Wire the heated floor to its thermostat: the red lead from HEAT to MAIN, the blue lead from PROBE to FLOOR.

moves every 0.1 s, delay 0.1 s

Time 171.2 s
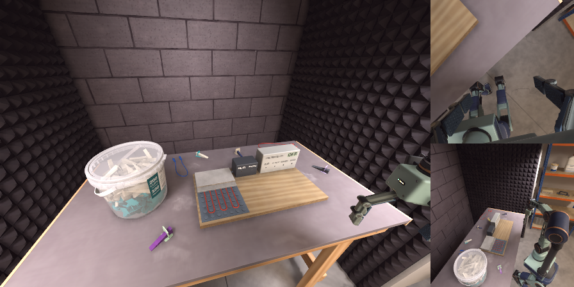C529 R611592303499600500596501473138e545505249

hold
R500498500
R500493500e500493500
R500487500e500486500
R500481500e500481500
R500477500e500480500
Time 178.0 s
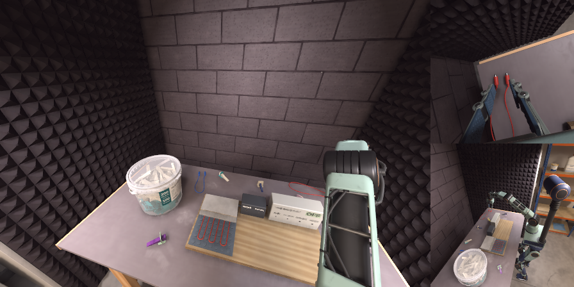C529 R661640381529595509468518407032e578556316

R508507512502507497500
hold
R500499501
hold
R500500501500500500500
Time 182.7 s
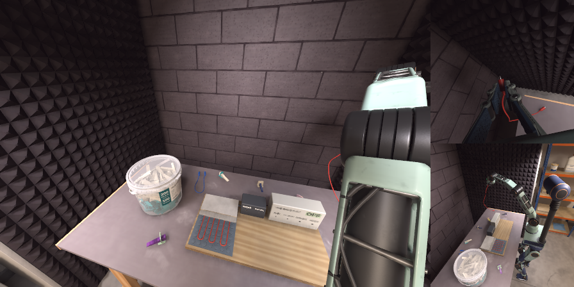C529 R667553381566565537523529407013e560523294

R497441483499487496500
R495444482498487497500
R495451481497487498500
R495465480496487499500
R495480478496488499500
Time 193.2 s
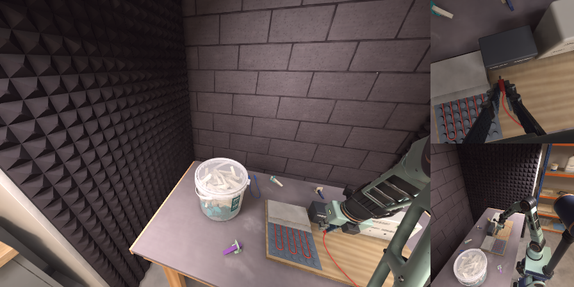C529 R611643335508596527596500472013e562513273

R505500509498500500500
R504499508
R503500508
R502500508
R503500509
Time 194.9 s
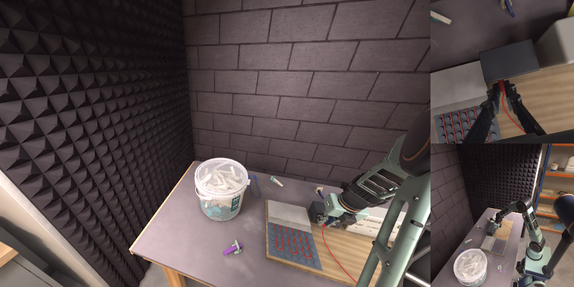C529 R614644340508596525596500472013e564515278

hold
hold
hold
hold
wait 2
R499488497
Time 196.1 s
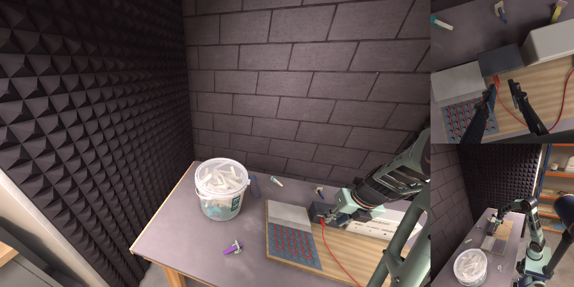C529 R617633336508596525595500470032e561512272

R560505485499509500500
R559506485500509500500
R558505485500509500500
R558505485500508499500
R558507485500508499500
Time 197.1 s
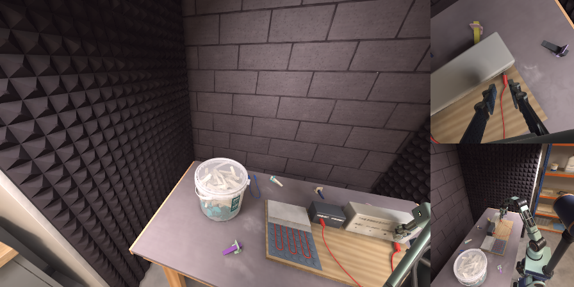C529 R674638320513597520583500444032e592531280

hold
hold
R501509500500499500500
R502518501500498500500
R502521501500497500500
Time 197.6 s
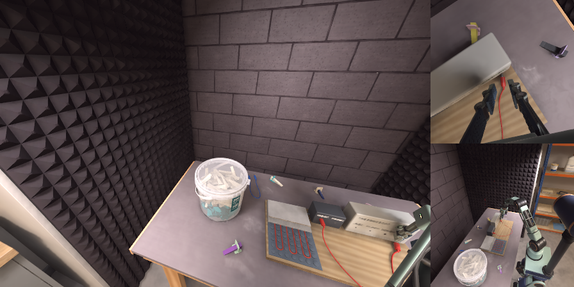C529 R676639320514597520582500443032e593532280

R502519501
R500515501
R500511501
R500507500
R500507500
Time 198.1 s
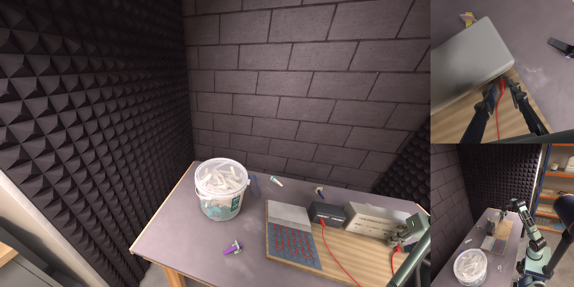C529 R676650321513597521584500446032e597536281

R500505500
hold
hold
R500502500500500500468
hold
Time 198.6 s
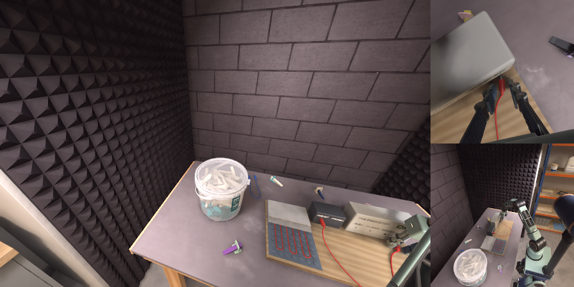C529 R676651321513597521584500446032e598537282

hold
hold
hold
hold
hold
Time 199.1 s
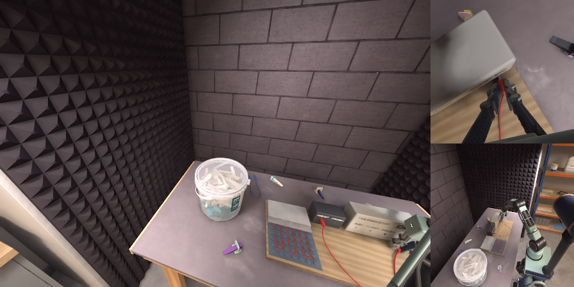C529 R676651321513597521584500446013e598537281

hold
R496498492
R491492486
R493477489
R497464497499498500500
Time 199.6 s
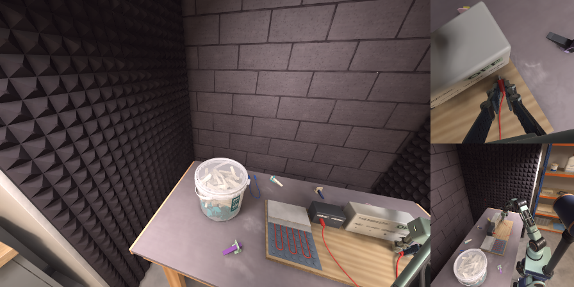C529 R674649317514597521584500446013e596534280

R493463504498492501500
R486471506498486501500
R479491502499482501500
R475510497499482501500
R485522499500490501500
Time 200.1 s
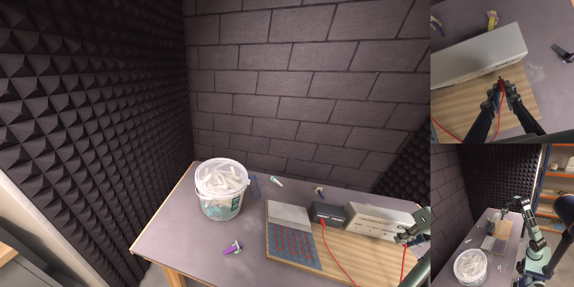C529 R667636317508597521594499466013e590527276

R495524505500496501500
R501515505
hold
hold
hold
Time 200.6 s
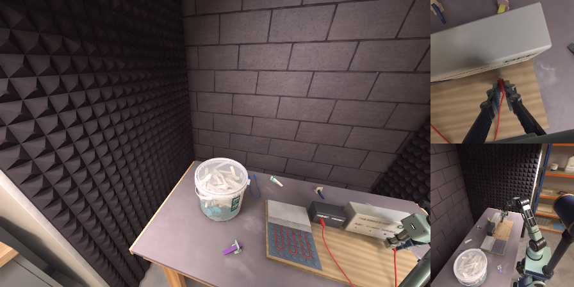C529 R664644319506598521596500472013e592529276

R500501500
R503501502
R508500507501501500500
R510500510
R507501510501500499500
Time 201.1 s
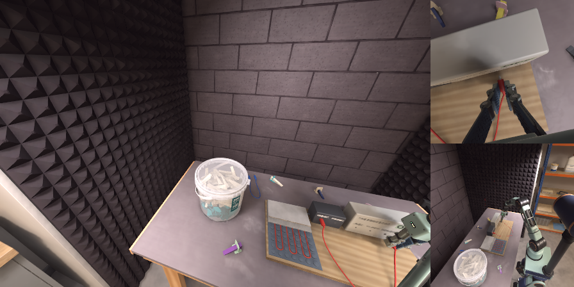C529 R666644321506597522596501471013e593530276

R504500510
R503499510
R503500510
R504500512
R504500512
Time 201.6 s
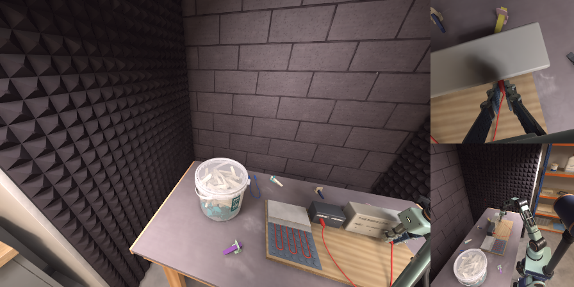C529 R668644325506597522596500471013e595533279

hold
R502500505
R500500499
R499500497
R499500497
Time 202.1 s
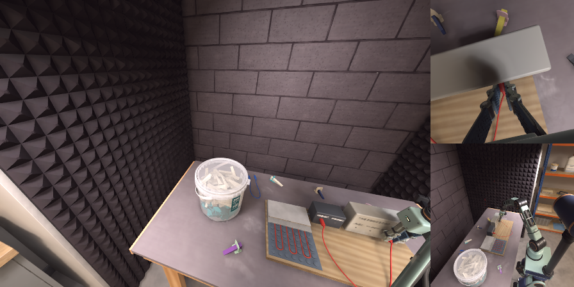C529 R668644325507597523596500471013e594533279

hold
hold
R499500497500500501518
hold
R500499498
hold
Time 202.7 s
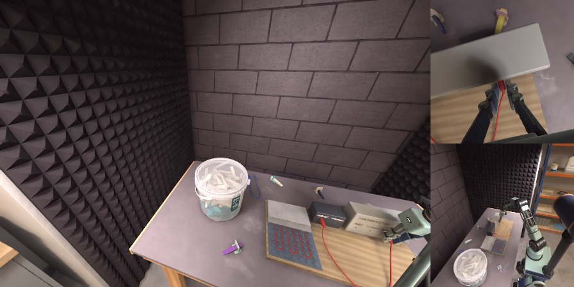C529 R668644324507597523596500471025e594532278

hold
hold
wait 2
R499488497
R498474494
R494461495e482483495
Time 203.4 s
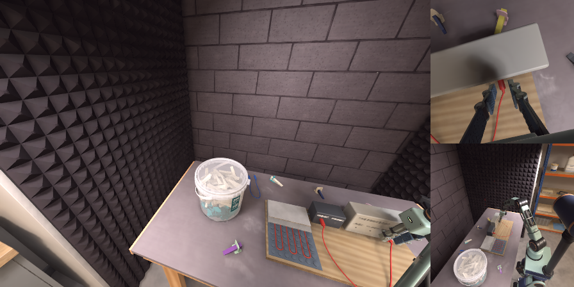C529 R668642324506597523596500471031e593531277

R488456501
R478457515500498500500
R469462527500497501500
R461473537500497502500
R458486540500497501500
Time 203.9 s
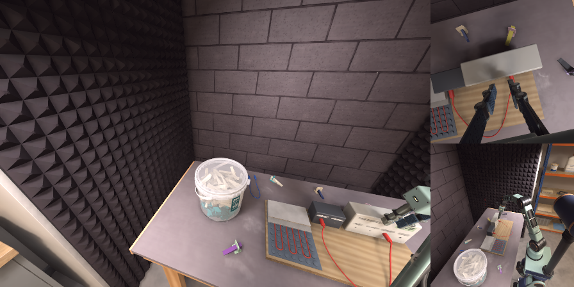C529 R658620329506597524596501473031e581522276

R455495542500496501500
R454499543500496502500
R455504542500496502500
R456508541501496501500
R455511542501496501500
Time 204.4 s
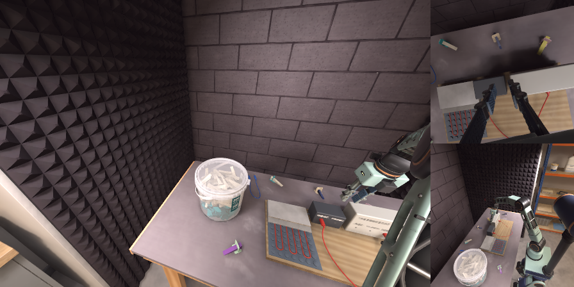C529 R637617349502597524598503479031e571519281

R457513541500497502500
R456515542500497502500
R456516541501496501500
R455516541501496501500
R457515540501496501500
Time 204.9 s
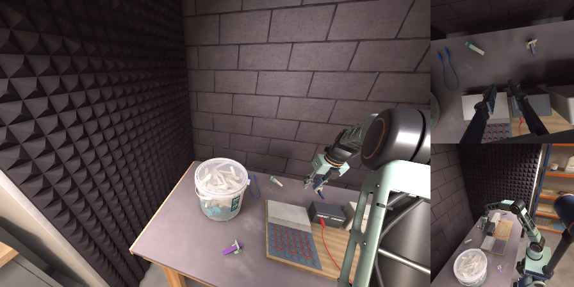C529 R610625374498597524599505487031e566523291

R455516541501496502500
R456515540501497502500
R457515540501497501500
R456515541501496501500
R456515540501496501500
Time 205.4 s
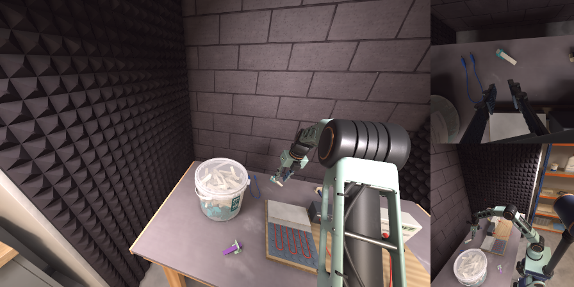C529 R586633397494597524599508493031e560532305

R456515540501497501500
R457515539501497501500
R459515538501496501500
R466512532501497501500
R477508522501498501500
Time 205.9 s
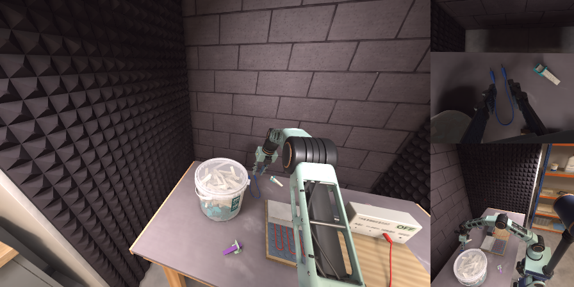C529 R562641419491597523600510501031e552548321

R488504511
R496502503
hold
R500499500
R501501500
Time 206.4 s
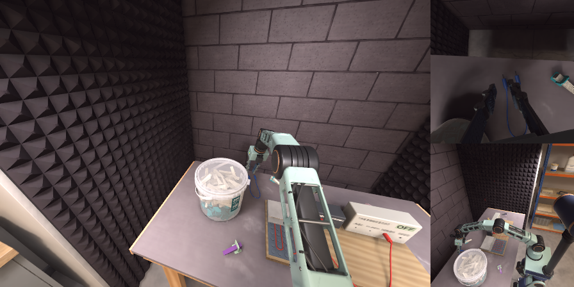C529 R555644425489597524599510502031e550555325

R501509499
R501518498
R501521498
R501520499
R500516499
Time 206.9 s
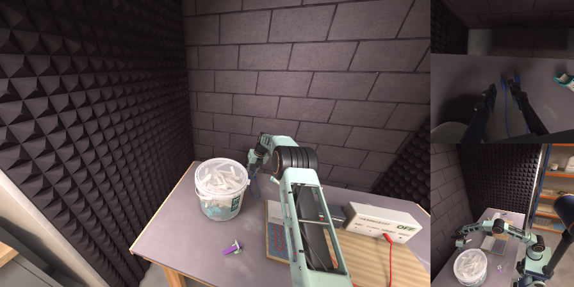C529 R556650424489597524599510502031e550556325

R499511500
R499507500
R499507500
R500505500
R500503500
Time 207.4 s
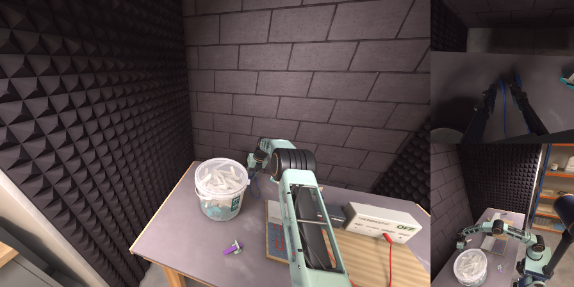C529 R556656424489597524599510502031e551558326

R500503500500500500469
hold
hold
hold
hold
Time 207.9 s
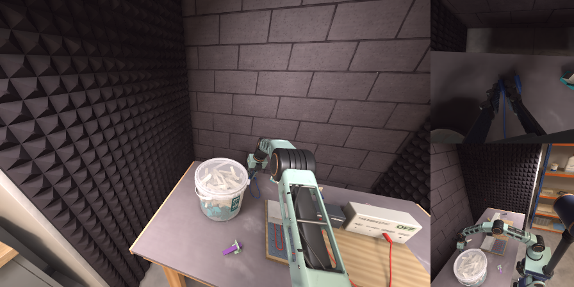C529 R556656424490597524599510502012e551558326

hold
hold
hold
hold
hold
R500487500
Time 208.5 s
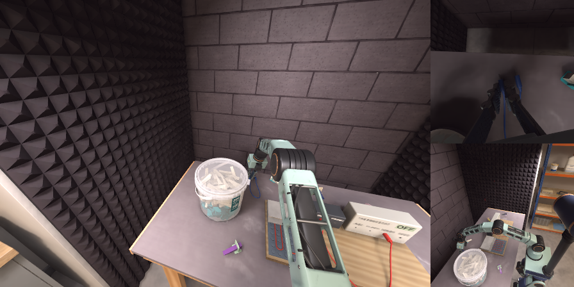C529 R556656424490596524599510502011e551558326

R500472501
R502457503503501500500
R503448506506501499500
R505440509509502498500
R505439511511502498500
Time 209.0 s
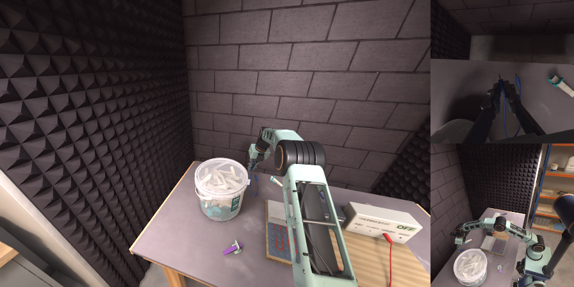C529 R556636426491595531600509502011e550550322

R505440512512502498500
R506437513513503498500
R506438512513503498500
R506438512513503497500e491480483
R506438512512503497500
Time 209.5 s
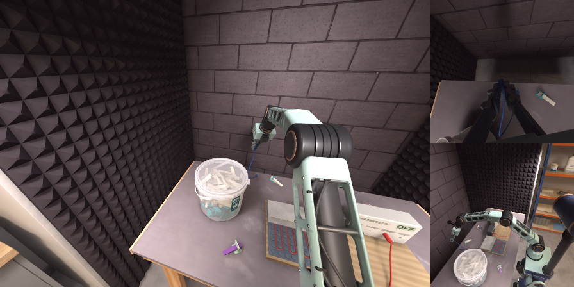C529 R560602432497585552600505498011e548535311

R505437511512503497500
R509438507511504498500
R511437502510504498500
R514437495508504498500
R516442487505503498500
